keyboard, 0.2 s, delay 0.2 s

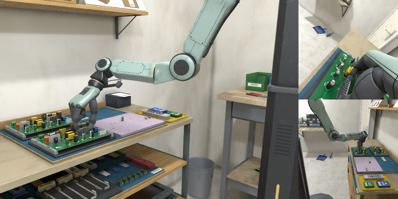R -254 350 1091, -2 100 -2, -67 -3 -74, 23, tips 19 28 149, 20 85 150, 8 54 76, -13 52 67. Base. Camera 418, 0 21 98, 100 -1 0

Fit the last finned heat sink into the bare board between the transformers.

> d1 r7 z5 thumb 0 -2 0 index 0 2 0
